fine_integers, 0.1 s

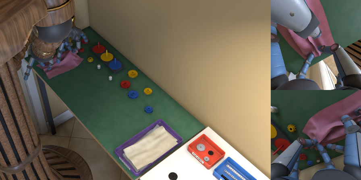R 587 186 832, 0 0 -100, 7 100 0, 1, tips 0 -6 175, 116 0 177, 0 15 174, -115 0 177. L 422 249 804, 0 -11 -99, -7 -99 11, 29, tips 0 24 179, 145 0 158, 0 -25 180, -146 0 158. Base. Camera -559 -953 2297, 56 34 -75, 55 -84 3
58671,18595,83238,-1044,-31372,22,121,0,-561,17479,11614,8,17698,-49,1519,17426,-11518,-5,17698,42174,24886,80393,30296,-1018,23,2880,0,2365,17906,14543,-4,15758,48,-2474,17990,-14578,-2,15767,0,0,0

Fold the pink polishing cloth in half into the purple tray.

58670,18587,83242,-1044,-31371,20,0,0,-138,17224,11577,7,17715,-42,673,16917,-11528,-5,17690,42080,24704,80094,30204,-1004,-22,2760,0,2368,17905,14528,-4,15745,-39,-2336,17959,-14551,-2,15791,0,3,2
